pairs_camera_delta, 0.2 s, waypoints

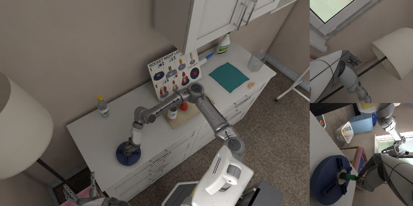R -166 270 1294, -67 60 43, 31 76 -57, 1, tips 17 38 134, 19 62 135, 7 49 68, -11 46 60. L -337 349 979, -49 -76 43, 87 -38 31, 104, tips 9 10 133, 25 -112 135, 7 -113 135, -11 -113 131. Base. Camera 1333, 2 -56 -83

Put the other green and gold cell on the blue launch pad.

R: position x=+0 y=+1 z=+2 rotation rx=+0.4 ry=+0.5 rz=-0.3 grip=-1 thumb thumb_x=+4 thumb_y=+24 thumb_z=-9 index index_x=+3 index_y=-24 index_z=-11 middle middle_x=+0 middle_y=+0 middle_z=+0 ring ring_x=+0 ring_y=-1 ring_z=+0 | L: position x=+0 y=+0 z=+0 rotation rx=+0.0 ry=-0.1 rz=+0.0 | base forward=+0 left=+0 turn_left=+0.0
